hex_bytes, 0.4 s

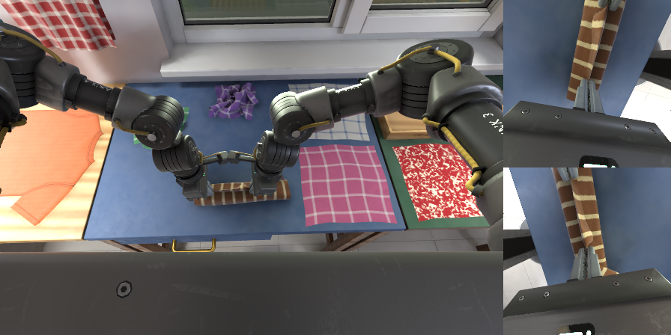R 6 649 280, -25 97 -1, -8 -1 100, 4. L -122 649 271, 17 98 1, 8 0 -100, 2. Base. Head 0 62. Camera 1474, 0 88 47, 100 0 0

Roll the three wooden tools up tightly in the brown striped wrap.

7837FA7E2800800800F1E800800800800800800F6E800800800800800
